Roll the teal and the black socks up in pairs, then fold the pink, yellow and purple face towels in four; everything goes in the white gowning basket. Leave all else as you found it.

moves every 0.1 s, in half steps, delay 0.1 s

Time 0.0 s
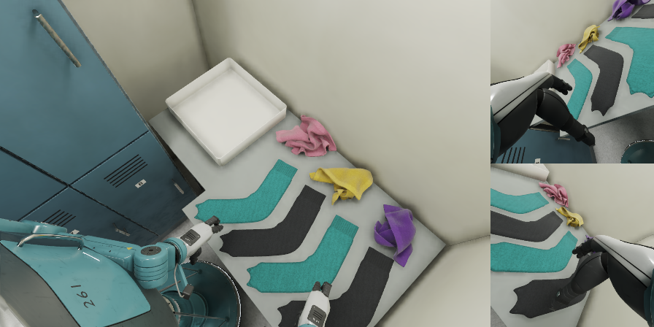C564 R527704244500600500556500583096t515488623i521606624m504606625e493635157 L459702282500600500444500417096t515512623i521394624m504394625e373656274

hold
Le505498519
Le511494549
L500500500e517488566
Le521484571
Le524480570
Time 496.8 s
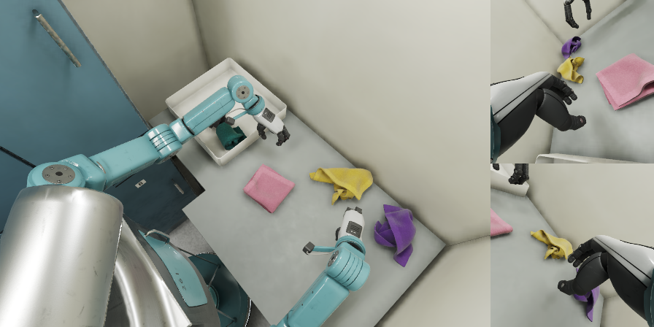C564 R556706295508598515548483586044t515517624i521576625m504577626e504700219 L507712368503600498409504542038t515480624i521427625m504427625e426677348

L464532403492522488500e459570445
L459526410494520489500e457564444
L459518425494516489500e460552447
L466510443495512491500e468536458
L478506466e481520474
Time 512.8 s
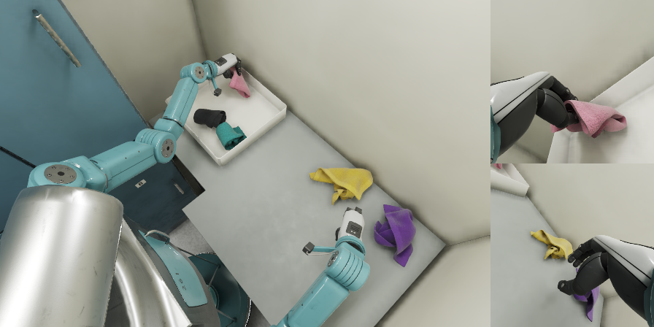C564 R556706295508598515548483586044t515517624i521576625m504577626e504700219 L476711446529590533440543433007t504471624i522453625m506445627e421680349

L494524493499500502500
L489524491
L489524486497500503500
L487524485
L487524485
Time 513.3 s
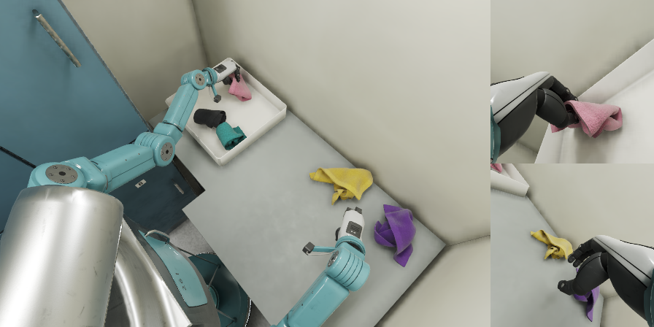C564 R556706295508598515548483586044t515517624i521576625m504577626e504700219 L474718444528591532439542433007t504471624i522453625m506445627e419682347

L487524485497500501500
L487522485497500503500
L487522485
L489524486498500504500
L489524486497500503500
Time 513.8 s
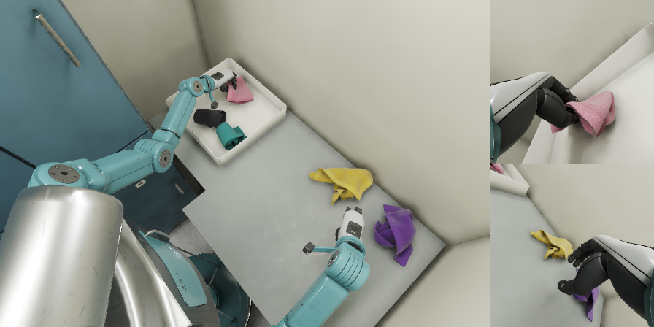C564 R556706295508598515548483586044t515517624i521576625m504577626e504700219 L470724440526592530439540432007t504471624i522453624m506445627e417687343

L489524486497500503500
L490524487497500503500
L493522490497500503500
L494522493496500505500
L495516496
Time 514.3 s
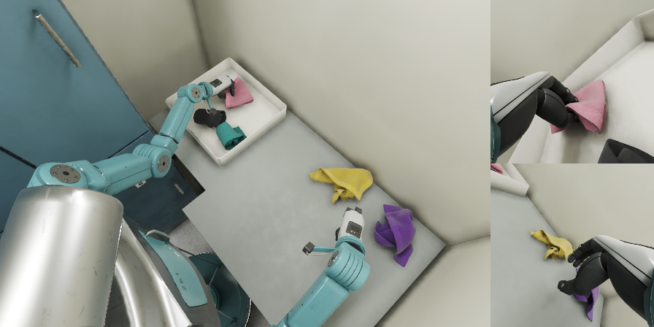C564 R556706295508598515548483586044t515517624i521576625m504577626e504700219 L468730436524593527438537431007t504471624i522453624m506445627e415689341

L497510497497500503500
L499508497
hold
hold
L498504499497500501500t513466489i497516492
L499504497494500504500t512477494i498505497m499505496
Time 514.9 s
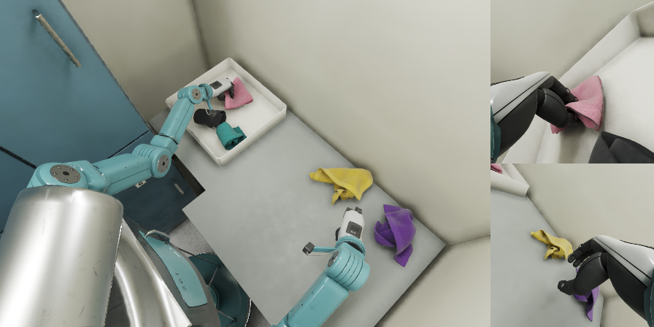C564 R556706294508598515548483586044t515517624i521576625m504577626e504700219 L467732436523594526437534430007t504471624i522453624m506445627e415689341

L497504497493500506500t511499500i500481503m498489499
L497502497493500506500t511513501i500469502m498476500
L497500497494502504500t511517500i500472499m499481499
L496500498496500505500t506517499i499478497m500482498
L497500497495500507500t501507499i500490498m500492499
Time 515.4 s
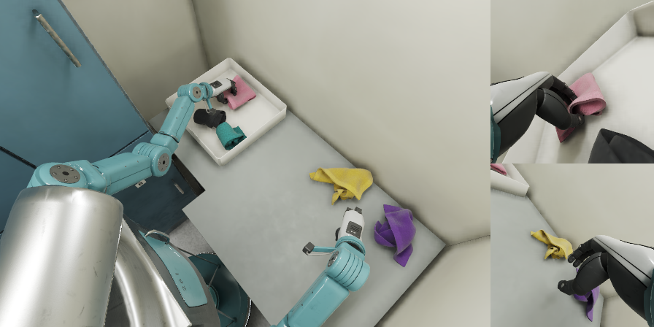C564 R556706295508598515548483586044t515517624i521576625m504577626e504700219 L466733435519596521436529429040t514481625i521426626m504426626e415689342

L497496497494500504500t499501500i500498500m500497500
L495496496494500504500i500503501m500501501
L495496496494500504500
L495498496496500505500t500499500m500501500
L495496496496500505500
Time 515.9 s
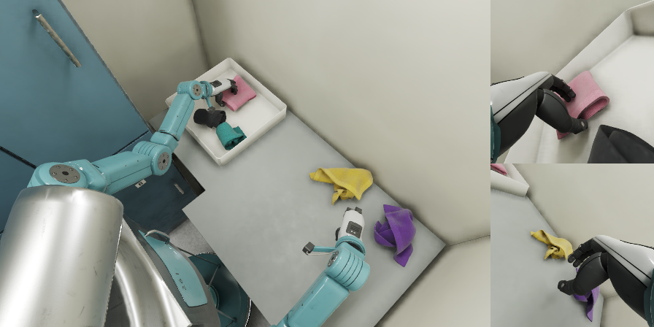C564 R556706295508598515548483586044t515517624i521576625m504577626e504700219 L465732433515598516435522428053t515487624i521419625m504419626e415688343

L494498493493500506500
L494496493493500506500
L494496493496500505500
L492494492496500505500
L492496492
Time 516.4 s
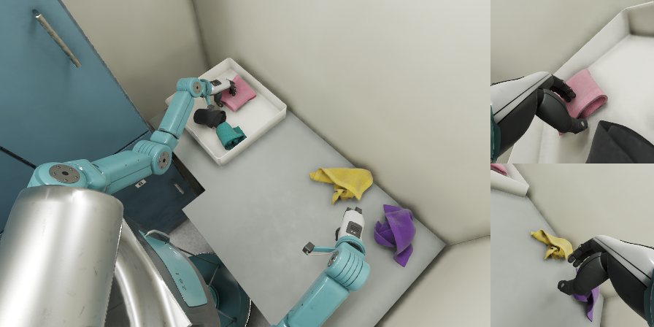C564 R556706295508598515548483586044t515517624i521576625m504577626e504700219 L463731431511599512434516427052t515487624i521420625m504419625e416688343

L492492492497500501500
L490488487497500503500
L489482486497500503500
L490476489497502503500e503504493
L492470492
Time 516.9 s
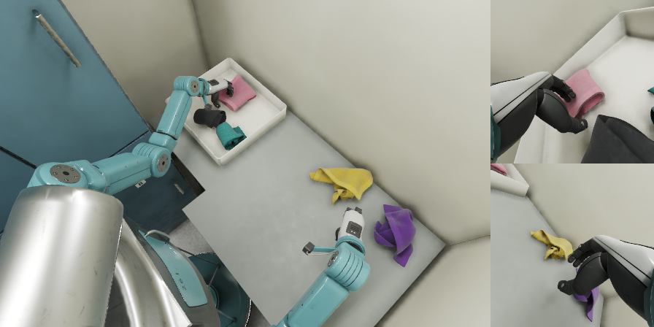C564 R556706295508598515548483586044t515517624i521576625m504577626e504700219 L461729429508599509433512426052t515487624i521420625m504419625e414689342

L496466494
L498464495
L499462497
L500462500
L503464497
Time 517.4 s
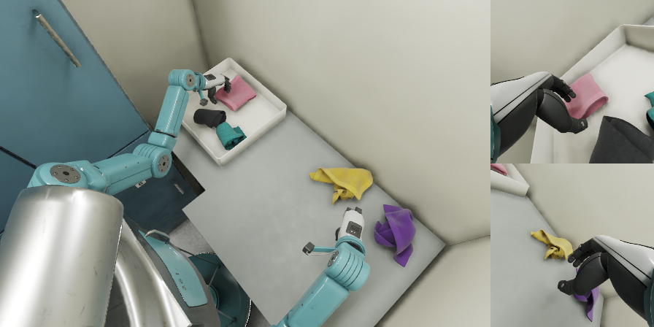C564 R556706295508598515548483586044t515517624i521576625m504577626e504700219 L459720427507599508433511427052t515487624i521420625m504419625e415689341

L507466494501500498500
L512466492
L515468491503500499500e500498500
L516472489503500499500e491500500
L514476489501500498500e494502499
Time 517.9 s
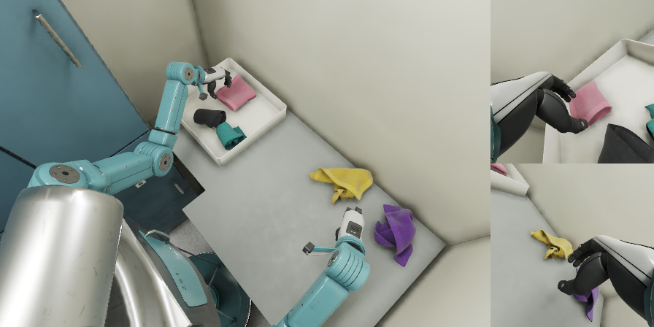C564 R556706295508598515548483586044t515517624i521576625m504577626e504700219 L462710426508599509433512427052t515487624i521420625m504419625e416688342

L513482490501500498500
L510488493
L505494498
hold
L500500500
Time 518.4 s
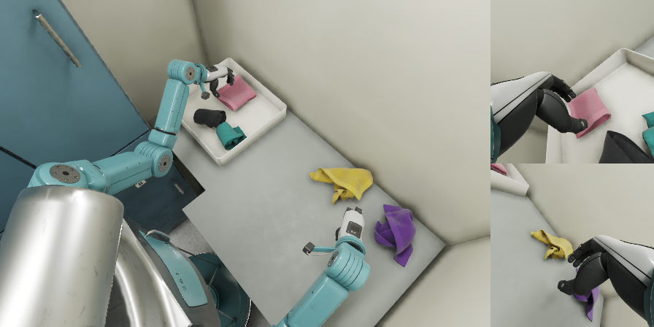C564 R556706295508598515548483586044t515517624i521576625m504577626e504700219 L464706423509599510433514427052t515487624i521420625m504419625e416688342

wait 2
R500502500500502500500
R499506502501506503500
R498510504501514507500e498500499
R499514506501520512500e499500497
R499520506503526512500e496502498
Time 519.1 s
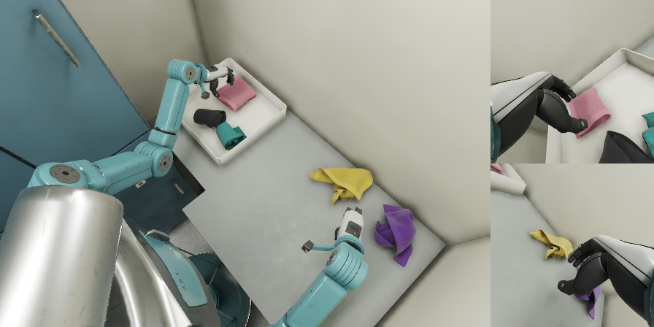C564 R556707295507599515553483583044t515517624i521576625m504577626e503700219 L464706423509599510433513427052t515487624i521420625m504419625e416688342

R499524508504534515500e494504499
R498526510506540516500e491504500
R497528512508544517500e491504500
R499530513511548516500e489504500
R501528513514550513500e487504499
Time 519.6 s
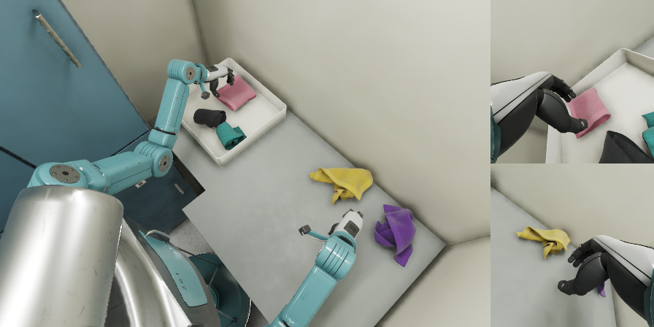C564 R555713297499598519578489562044t515517624i521576625m504577626e502701219 L464706423509599510433513427052t515487624i521420625m504419625e416688342

R500528515519552513500e487504499
R498526514522554510500e487506499
R498524514525552507500e487506499
R497520516526550505500e487506499
R495516515530548502500e487504499
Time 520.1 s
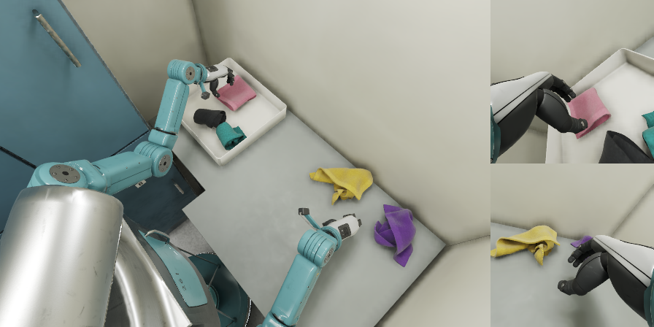C564 R556720302502593536598491517044t515517624i521576625m504577626e499702218 L464706423509599510433513427052t515487624i521420625m504419625e416688342

R495512515532544501500e486504498
R494508515533540499500e487504499
R492504514534536497500e488504497
R492502514534530497500e490504498
R491500511532526497500e490504498
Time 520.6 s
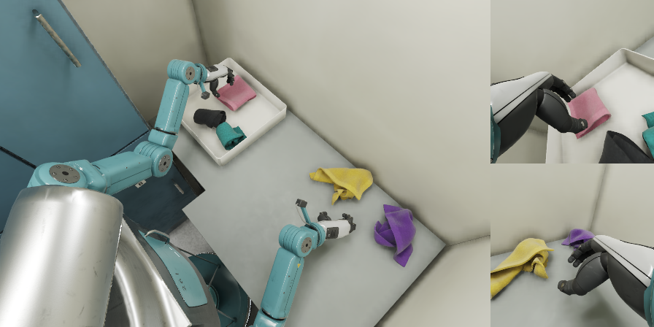C564 R555722307520579557597493476044t515517624i521576625m504577626e495703218 L464706423509599510433513427052t515487624i521420625m504419625e416688342

R489498510529520498500e492504499
R490496509525516498500e492502499
R492498508521512498500e494502499
R493498506516508498500e496500500
R494500504510506498500e498500499
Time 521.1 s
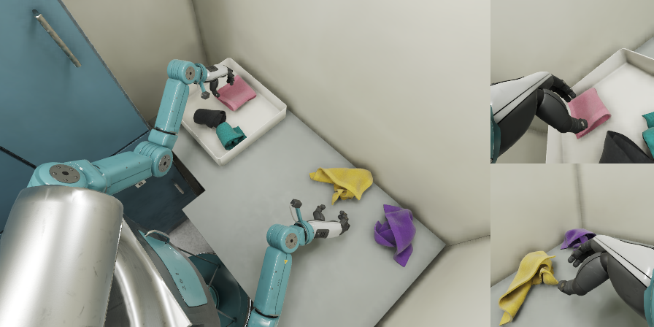C564 R553721310534562571591499458044t515517624i521576625m504577626e493704218 L464706423509599510433513427052t515487624i521420625m504419625e416688342

hold
hold
hold
R501500503t500502500i500497500m500497500
R504504506502500501500t500503500i500498500m500498500e513496501
R504510511t501512499i500492499m500496499e520494504
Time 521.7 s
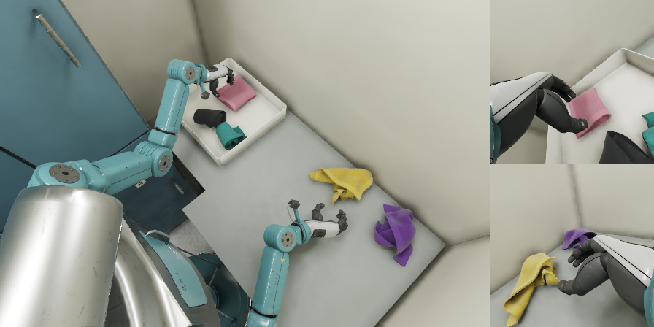C564 R552721311536559572590500456043t515518624i521576625m504576626e493704218 L464706423509599510433513427052t515487624i521420625m504419625e416688342

R508514512t500500501i500499500m500499500e519494506
R508514517t500508499i500493499m500495499e511494514
R509516519t499497500i500502500m500499500
R509516519
R509516519
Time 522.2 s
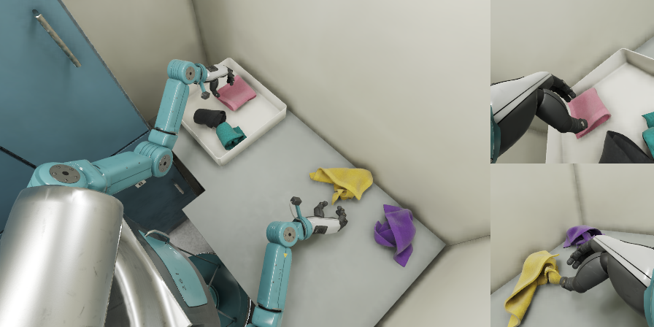C564 R554724314536559573590500456029t515525624i521569625m504571625e496702221 L464706423509599510433513427052t515487624i521420625m504419625e416688342

R509518519
R509518519500498500500
R510518517
R510516517
R508514517
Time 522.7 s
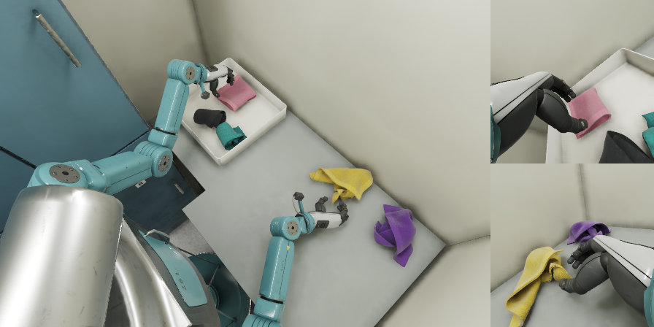C564 R557729319535559573590500456035t515521624i521572625m504572625e497701226 L464706423509599510433513427052t515487624i521420625m504419625e416688342

R506514516
R506510511
R505506509
hold
hold
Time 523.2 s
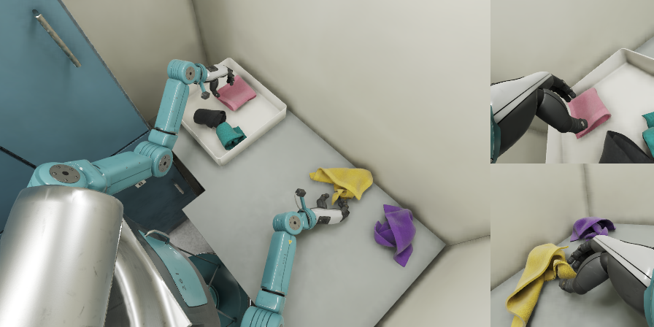C564 R559732323535558573590500456035t515521624i521572625m504572625e498699230 L464706423509599510433513427052t515487624i521420625m504419625e416688342

hold
Rt500504500i500496500m500496500
hold
Rt500504500m500496500
Rt500503500i500496500m500496500
Rt500503500m500496500
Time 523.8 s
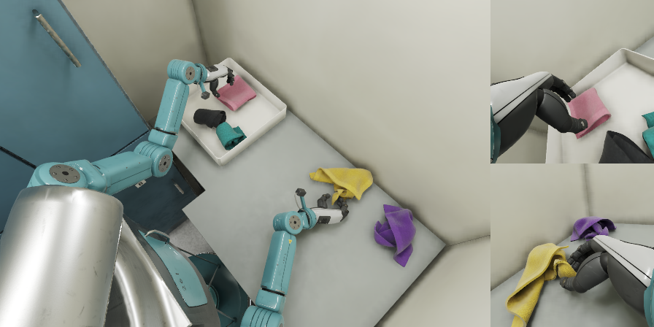C564 R559732323535559573590500456027t515526624i521569625m504568625e498699230 L464706423509599510433513427052t515487624i521420625m504419625e416688342

Rt500503500i500496500m500496500
Rt500503500i500496500m500496500
Rt500503500i500496500m500496500
Rt500503500i500496500m500495500
Rt500503500i500496500m500495500
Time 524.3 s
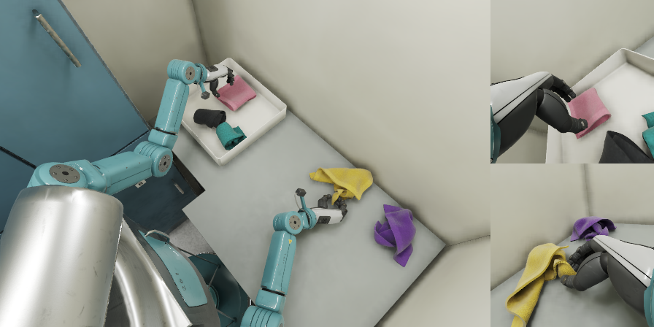C564 R559732323535559573590500456017t515530624i521562625m504561625e498699230 L464706423509599510433513427052t515487624i521420625m504419625e416688342

Rt500503500i500496500m500495500
Rt500504500i500496500m500495500
Ri500496500m500495500
Rt500504500i500496500m500495500
Rt500504500i500496500m500495500
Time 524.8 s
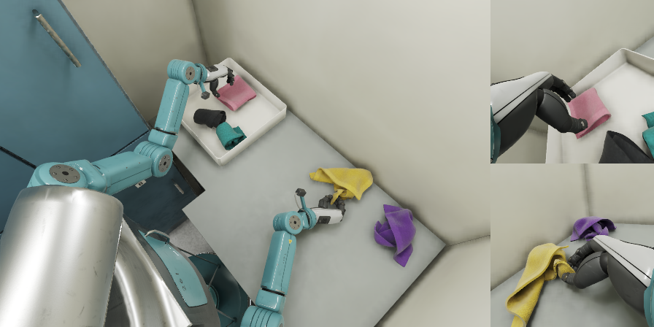C564 R559732323535559573590500456005t515534624i521556625m504553625e498699230 L464706423509599510433513427052t515487624i521420625m504419625e416688342

Rt500504500i500495500m500495500
Rt500505500i500495500m500495500
Rt500506499i500494499
Rt500504499m500497499
Rt501515495i499491496m501493496
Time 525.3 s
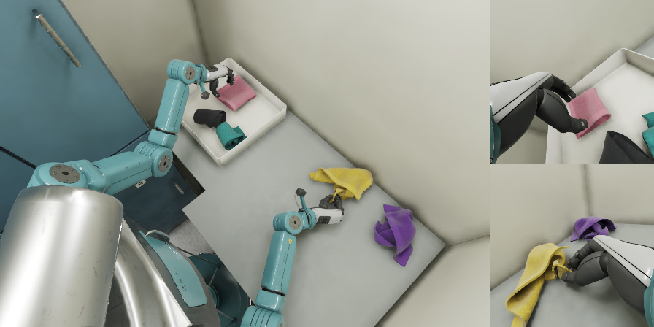C564 R559732323535559573590500456001t515535625i521552626m504550627e498699230 L464706423509599510433513427052t515487624i521420625m504419625e416688342

Rt502526490i498485493m501490494
Rt503533486i498480491m501487493
hold
Rt504532486
hold
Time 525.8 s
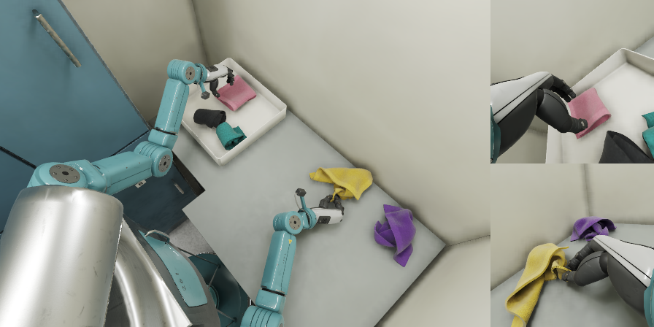C564 R559732323535559573590500456000t515535625i520550625m506550627e498699230 L464706423509599510433513427052t515487624i521420625m504419625e416688342

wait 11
R498494499
R495486496497498497500
R493474490494494493500
R490464489492492492500
R488454488493490490500e513504475
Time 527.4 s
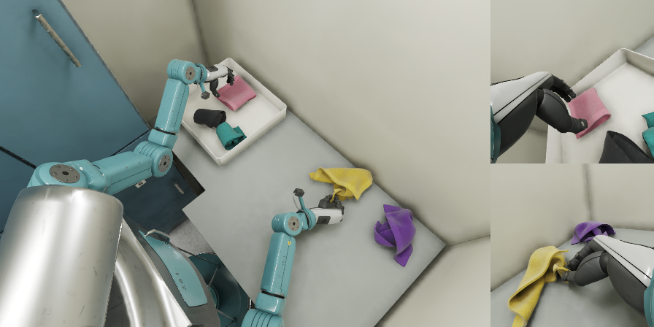C564 R558728322535559572591496459000t516535625i520550625m507550627e498700228 L464706423509599510433513427052t515487624i521420625m504419625e416688342

R487450490492490488500
R487448490490490487500
R486448492490490489500
R485448494489488486500
R485448495489486484500
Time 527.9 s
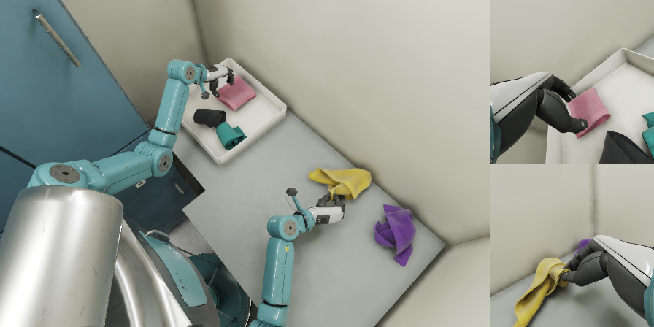C564 R554715319535562570593483468000t516535625i520550625m507549627e500700223 L464706423509599510433513427052t515487624i521420625m504419625e416688342

R486450496488486484500e523492486
R485450500488484484500
R482450501488484484500i499481490
R482448501488486484500
R482448501486486483500
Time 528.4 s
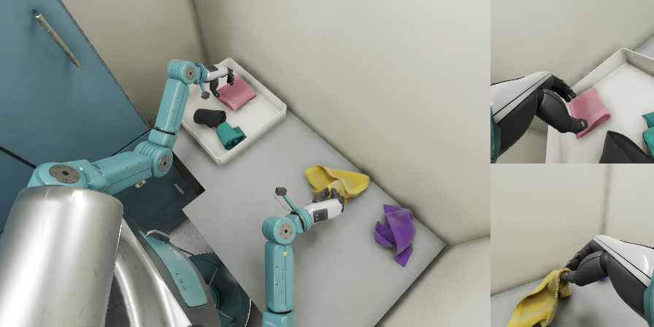C564 R549701319535565568593466484000t516535625i521550626m507550627e505699219 L464706423509599510433513427052t515487624i521420625m504419625e416688342

R481448503488484484500
R481448503488486484500e526486500
R481450503488486484500e529484504
R483448504488486484500
R484448502488484484500
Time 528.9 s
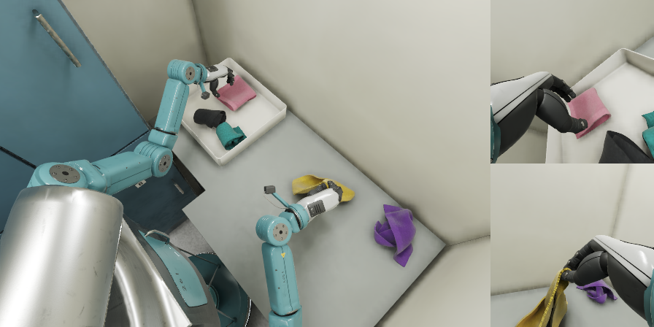C564 R545688319536567564587452501000t517536625i521551626m507550627e511696220 L464706423509599510433513427052t515487624i521420625m504419625e416688342

R485448500488484484500
R485448500488486484500
R487446499488486484500
R487446499488486484500e532472507
R487446499488486484500e533470510
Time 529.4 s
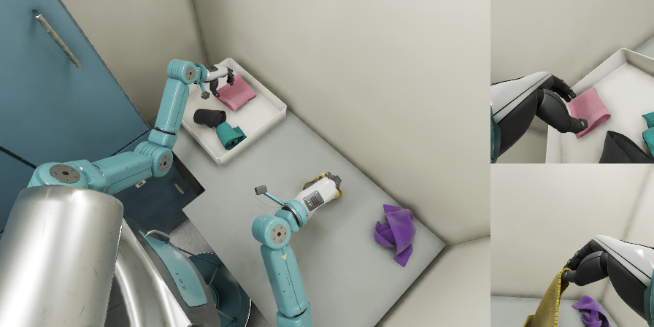C564 R541674319538569561578440519000t517536625i521551626m507550627e518691221 L464706424509599510433513427052t515487624i521420625m504419625e416688342

R487448501488486484500e530470511
R487446501488486484500
R487446499487486485500
R487446499487486485500
R487446499488486484500
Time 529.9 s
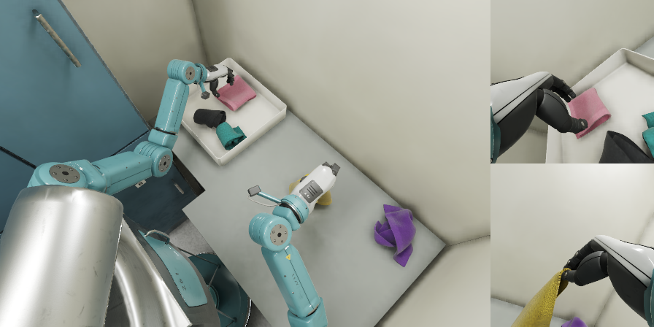C564 R537660319541571558565433536000t517536625i521551626m507549627e526683224 L464706423509599510433513427052t515487624i521420625m504419625e416688342

R490444498488486484500
R490446498489486484500e529458513
R490450498489486486500e526458509
R492456499490488487500e519464511
R494466499493492490500e514474508
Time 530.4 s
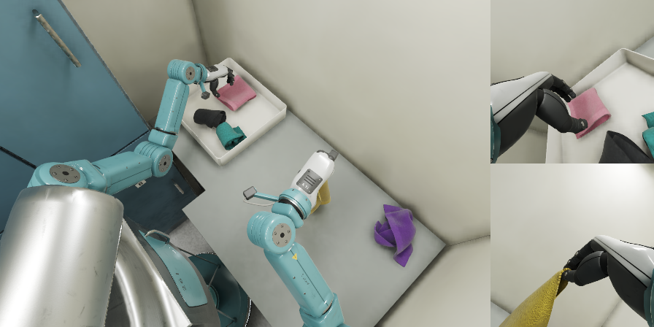C564 R535646318544571555550430551000t518536625i521551626m507549627e532673228 L465706424509599510433513427052t515487624i521420625m504419625e416688342

R496480500496494494500
R498488499
hold
R500500500
hold
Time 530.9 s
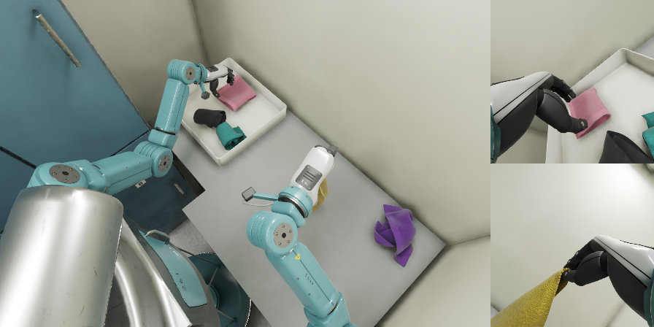C564 R534642318545570555545429554000t518536625i521551626m507549627e535669229 L464706423509599510433513427052t515487624i521420625m504419625e416688342

hold
hold
R500500500498500499500
hold
R500500500500500500500
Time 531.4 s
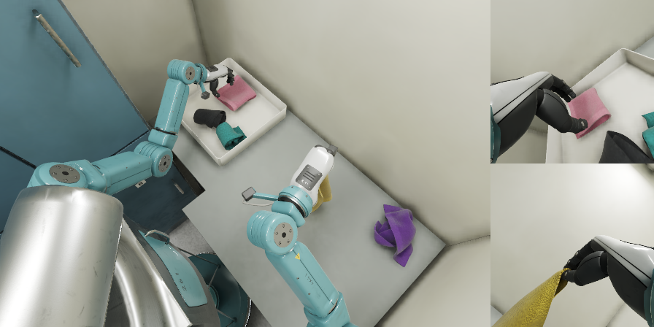C564 R534642318545571555545429555000t518536625i521551626m507549627e535669229 L464706423509599510433513427052t515487624i521420625m504419625e416688342

hold
hold
hold
hold
hold
